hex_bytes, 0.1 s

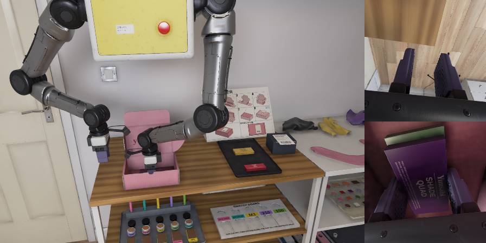R -160 647 1012, 0 100 0, -13 0 99, 55. L -327 500 907, 0 100 0, 13 0 -99, 30. Base. Camera 677, -1 37 93, 100 3 0

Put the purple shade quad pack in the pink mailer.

80380080D800800800436800800800800800800AD7800800800
